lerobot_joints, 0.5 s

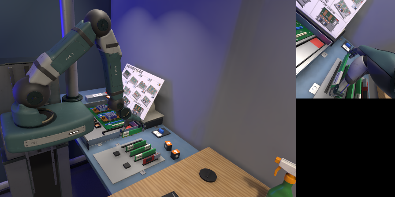R joints -89 40 132 -29 2, 51 447 934, -3 0 -100, 4 100 0, 96, tips 16 -22 117, 21 117 117, 4 109 121. Torso joints 766. Base. Camera 815 -86 1548, -71 58 -40, 60 80 9
{"j1.pos": -89.3, "j2.pos": 39.5, "j3.pos": 132.3, "j4.pos": -29.1, "j5.pos": 2.3, "grip.pos": 100, "thumb_x.pos": 16.2, "thumb_y.pos": -21.6, "thumb_z.pos": 117.5, "index_x.pos": 21.5, "index_y.pos": 117.3, "index_z.pos": 117.5, "middle_x.pos": 4.1, "middle_y.pos": 109.4, "middle_z.pos": 121.1, "t1.pos": 765.5, "forward.pos": 0.0, "left.pos": 0.0, "turn_left.pos": 0.0}

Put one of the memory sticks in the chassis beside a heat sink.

{"j1.pos": -89.4, "j2.pos": 39.6, "j3.pos": 132.3, "j4.pos": -29.1, "j5.pos": 2.5, "grip.pos": 100, "thumb_x.pos": 15.8, "thumb_y.pos": -12.2, "thumb_z.pos": 120.4, "index_x.pos": 20.5, "index_y.pos": 100.2, "index_z.pos": 123.5, "middle_x.pos": 4.0, "middle_y.pos": 109.7, "middle_z.pos": 121.5, "t1.pos": 765.5, "forward.pos": -94.5, "left.pos": 0.0, "turn_left.pos": 0.0}
